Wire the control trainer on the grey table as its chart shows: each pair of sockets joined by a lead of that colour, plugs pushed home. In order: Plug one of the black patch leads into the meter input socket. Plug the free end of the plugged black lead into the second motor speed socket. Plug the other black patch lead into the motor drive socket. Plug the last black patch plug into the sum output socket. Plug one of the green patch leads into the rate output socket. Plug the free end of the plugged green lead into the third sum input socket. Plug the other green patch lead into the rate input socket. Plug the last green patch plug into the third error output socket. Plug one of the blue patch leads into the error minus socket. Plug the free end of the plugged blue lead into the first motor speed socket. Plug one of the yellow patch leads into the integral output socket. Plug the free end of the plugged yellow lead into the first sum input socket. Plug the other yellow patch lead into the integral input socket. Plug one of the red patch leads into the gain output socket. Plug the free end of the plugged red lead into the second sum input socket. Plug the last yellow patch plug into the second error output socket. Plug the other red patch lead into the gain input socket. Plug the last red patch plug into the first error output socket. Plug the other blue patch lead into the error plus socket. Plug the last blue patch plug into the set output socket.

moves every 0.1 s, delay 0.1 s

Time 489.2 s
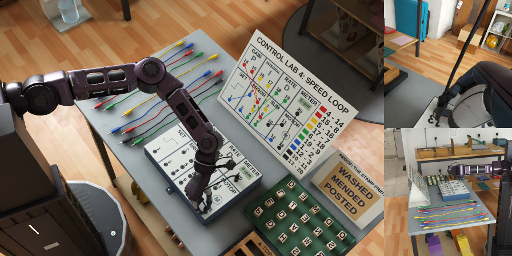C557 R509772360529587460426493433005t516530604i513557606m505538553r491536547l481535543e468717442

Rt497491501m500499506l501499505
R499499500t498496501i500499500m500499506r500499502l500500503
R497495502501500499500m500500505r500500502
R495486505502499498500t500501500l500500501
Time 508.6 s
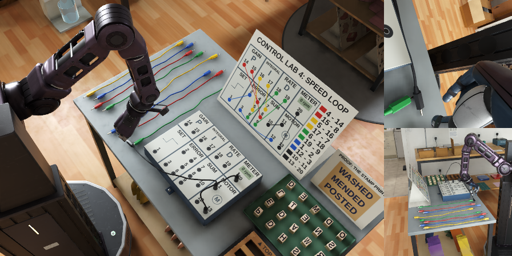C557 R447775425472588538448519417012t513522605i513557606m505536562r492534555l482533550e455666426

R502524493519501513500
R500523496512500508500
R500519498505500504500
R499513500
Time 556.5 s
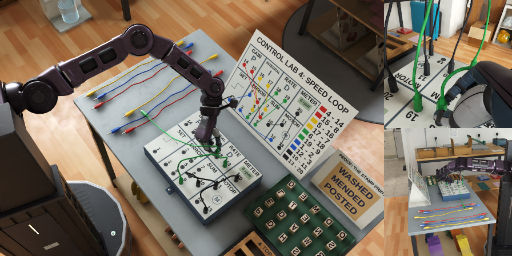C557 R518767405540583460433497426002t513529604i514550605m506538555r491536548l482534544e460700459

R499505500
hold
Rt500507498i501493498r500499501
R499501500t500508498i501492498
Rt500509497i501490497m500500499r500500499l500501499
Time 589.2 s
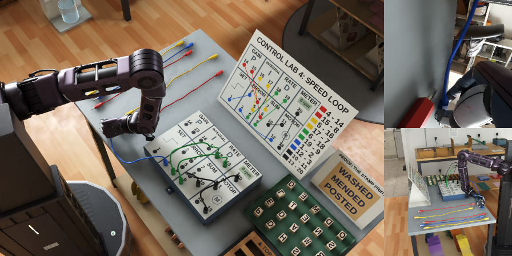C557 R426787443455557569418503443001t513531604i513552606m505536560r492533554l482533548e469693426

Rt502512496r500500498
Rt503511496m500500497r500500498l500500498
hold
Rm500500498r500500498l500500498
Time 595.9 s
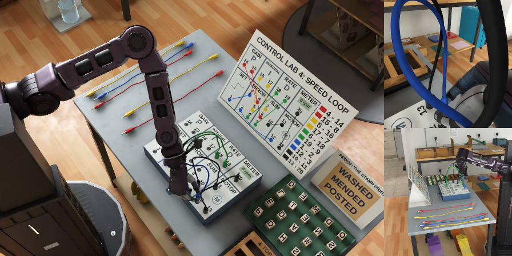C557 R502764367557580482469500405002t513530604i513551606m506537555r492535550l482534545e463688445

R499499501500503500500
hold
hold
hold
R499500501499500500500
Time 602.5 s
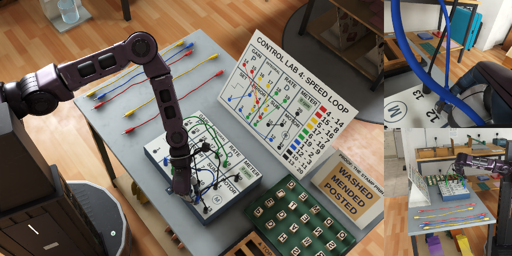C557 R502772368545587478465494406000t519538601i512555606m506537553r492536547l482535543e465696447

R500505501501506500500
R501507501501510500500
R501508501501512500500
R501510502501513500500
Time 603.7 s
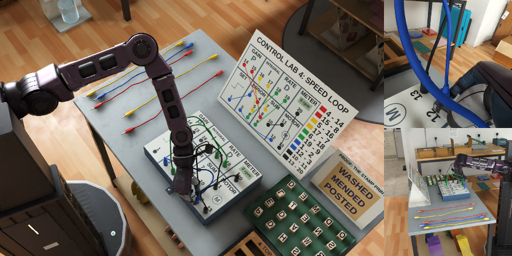C557 R502773368543587475458495409000t521538601i513554606m506537553r492536547l482535543e465697447

R500509500501494501500
hold
hold
R501509501502500500500
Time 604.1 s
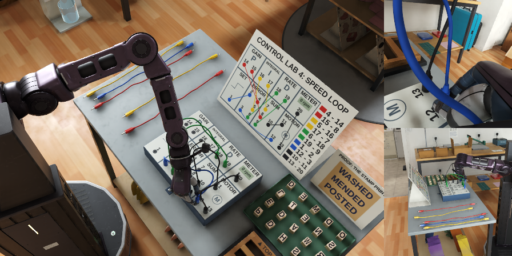C557 R502773368544587478465494406000t522538601i513553606m506537553r492536547l482535543e465697447

hold
hold
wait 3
R501506501
R501504501501502500500
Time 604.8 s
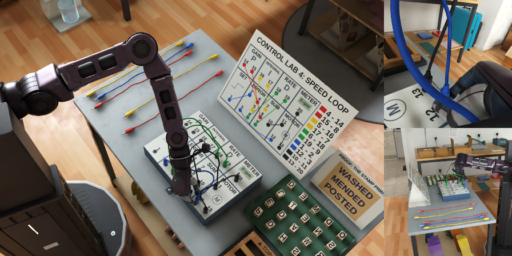C557 R502773368544587478465494406000t522538601i513553606m506537553r492536547l482535543e465696447

R501506501501507500500
R502508502501512500500
R502510502502515499500
R502511501502515499500e503517500
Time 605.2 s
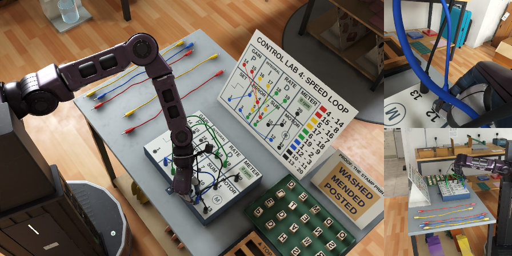C557 R502773368541587473455494411000t522538601i513553606m506537553r492536547l482535543e465697447

R501512501
R501513501501501501500
R500512500501493501500
R500511500502488500500
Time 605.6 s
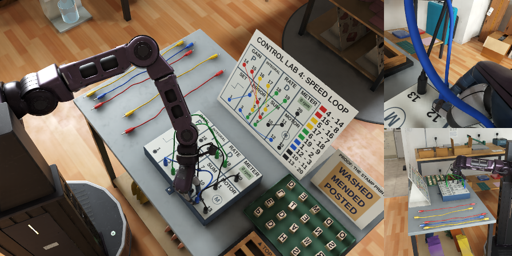C557 R502773368539587469447494415000t523538601i513553606m506537553r492536547l482535543e465701448

R500511500502486500500
R500511500502486500500
R501511500502491500500
hold
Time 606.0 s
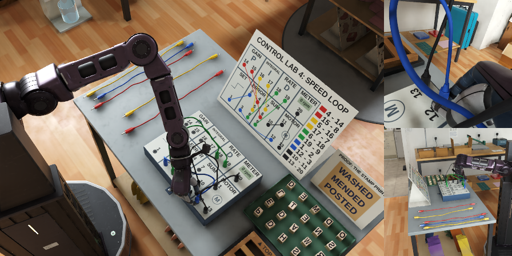C557 R502773368544587477464494407000t524538601i513552605m506537553r492536547l482535543e465698447

hold
hold
R501508500t498526484i508463478
R500505498t497513494i503481493
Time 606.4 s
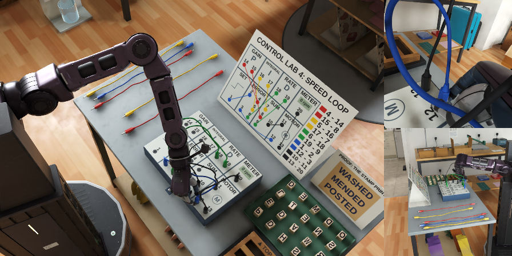C557 R502773368545587478465494407000t525537601i513552605m506537553r492536547l482535543e465697447

R499502497t499500500i500501500
R498499497t499499499i500504500
Rt499498499i500506500
Rt495492501i500507500m500499502r500500501l500499501
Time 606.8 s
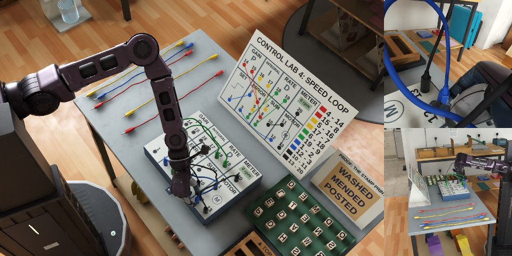C557 R502773367544587479465495406000t526533602i513553605m506537553r492536547l482535543e465696446

R497499499500500500500t492489502i500503500m500499506r500500503l500498504
Rt490488503m500499506r500499503l500499503
Rt490493502m500500505r500498505l501498503
Rt495498501m499501504r500499503l501499503
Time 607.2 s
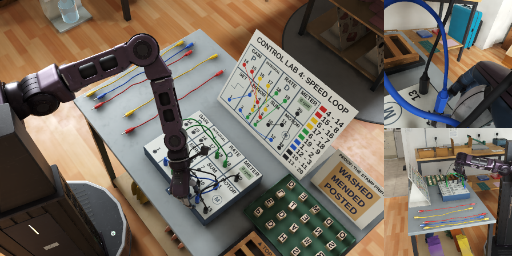C557 R501773367544587479465495406013t517521604i513558605m506536559r492535550l482534546e465695445

Rt497501500r500500503
Rt497501500r500500502
R499500501t496501500m500500501l500500501
R499497501501500500500r500500501l500500501
R500495500t496501500r500499501
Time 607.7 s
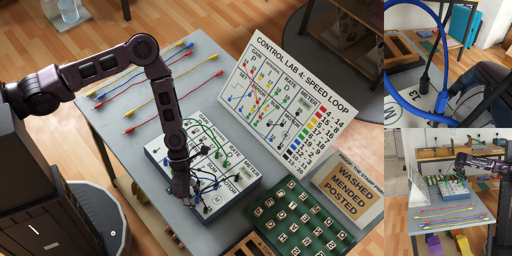C557 R501773367544587479465496406013t514522605i513558605m505537562r492534554l482533549e465695445

R501492500501500499500
R501491501502500499500t501500500
R500491501502500499500
R500493500502500499500
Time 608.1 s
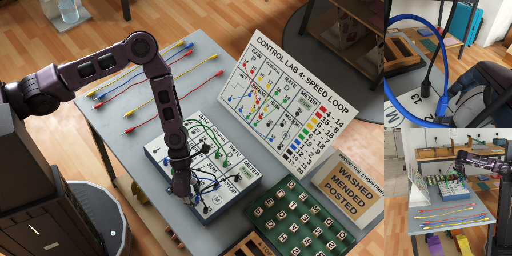C557 R502770367545587482465498406013t511522605i513558605m505536562r492534555l482533550e465692444

R500496500
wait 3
Rt500502500i499501501
Rt501506500i500497501
Ri500495500
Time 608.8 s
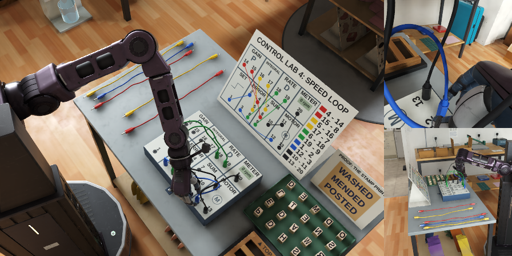C557 R502769367546587483465500406013t512522605i513558605m505536562r492534555l482533550e464689443

Rt500505500i500493500
Rt500505500i501493500
Rt500505500i501494500
Rt500502499i500496499
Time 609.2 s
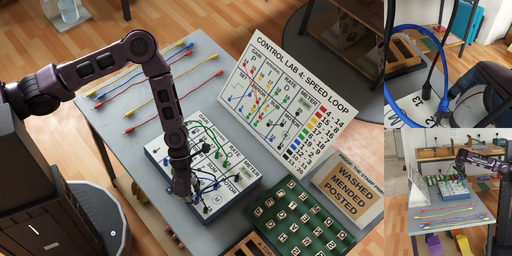C557 R502769367546587483465500406004t513528605i513552606m505537562r492534555l482533550e464689443

Rt501507497i501492497m500500499r500500499
Rt501512495i502487495m500500497r500500498l500500498
Rt501514495i502486495r500500497l501500498
Rt501514495m500500497
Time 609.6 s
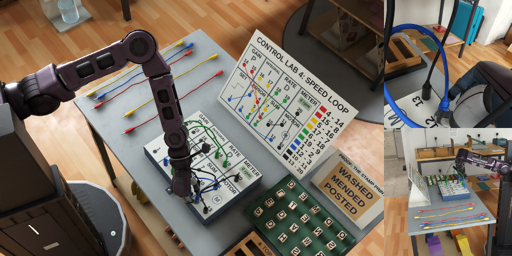C557 R502769367545587483465500406002t513529604i513550606m505537561r492534554l482533549e464689443

Rm500500497r500500498l501500498
Rt502512496i502489496r500500498
Rt501507498i501493498m500500497r500500498l500500498
Rt501506498i501494498r500500498
Rm500500498r499501499l500501499
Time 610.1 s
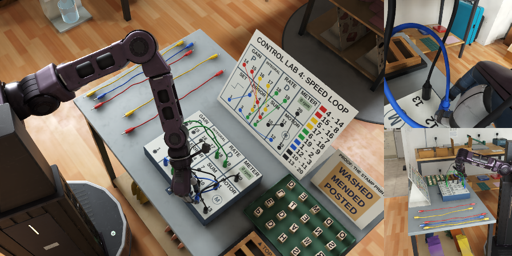C557 R502769367545587483465500406002t513529604i513550606m505537556r492533551l483533546e464689443

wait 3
R499498501
hold
hold
R498499501
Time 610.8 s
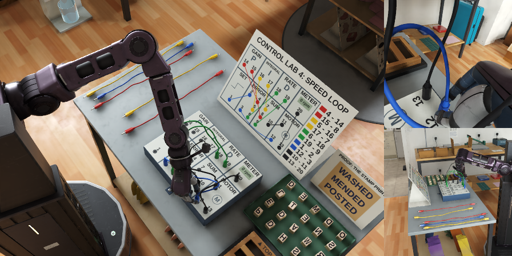C557 R502769367545587483465500406002t513529604i513551606m505537555r491534550l482534545e464689443

Rt502511497i502489497m500500501r500501500
R499499501t502517494i503483493r500501499l500501499
R500500502t502519493i503481492m500501499
R500501502i503480492r500501498l500501499
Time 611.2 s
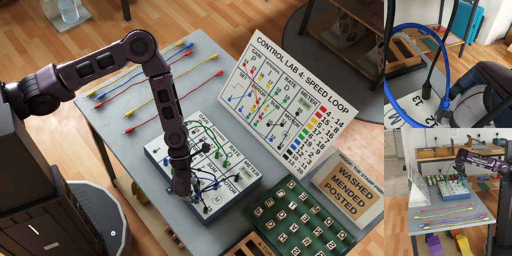C557 R502769367545587483465500406001t513530604i514550606m505537556r492535550l482534545e464689443

R499505503m500500498l500501499
R499509504t503522490i504477489
R499511504t503525488i503474486m500500499r500501499l500500499
R498512505t503526486i504471483
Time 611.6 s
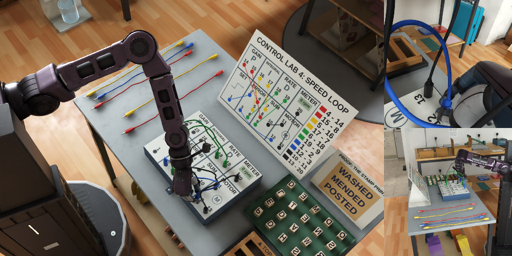C557 R503770368546587482465499406000t514533603i515549605m505537554r492536548l482535544e464691444

R497510505t503527484i505468480
Rt502527482i506468477
Rt502525482i507467476
hold
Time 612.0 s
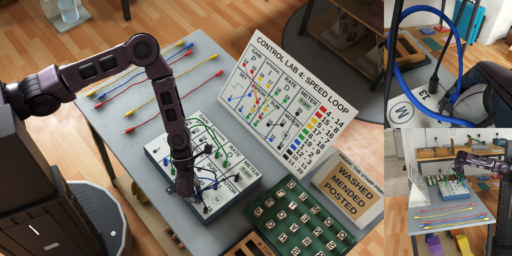C557 R505772368546587482466499406000t517542600i515546604m505538553r492536547l481535543e465693444

hold
R493502502t500521487i505469480
R494501501t497506497i502484492m500499504r500500501l501499503
R495500500t496487504i499504500m500498505r500499504l501498506
R496499499t495481504i498511501m500498507r500498505l500499504
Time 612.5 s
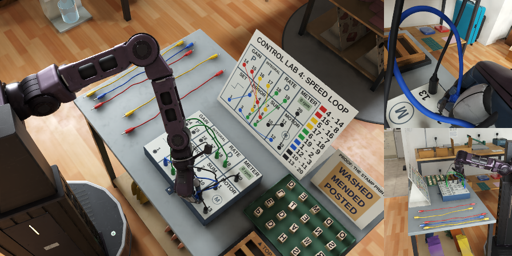C557 R505772368546587483466499406000t517541600i515546604m505537554r492536547l482535544e465693444

R496498499i498511501m500500505
R497498499i497509501m500500502l500500501
R499498499i498504500m500501502r500500502
R500499499i499500500l500500501
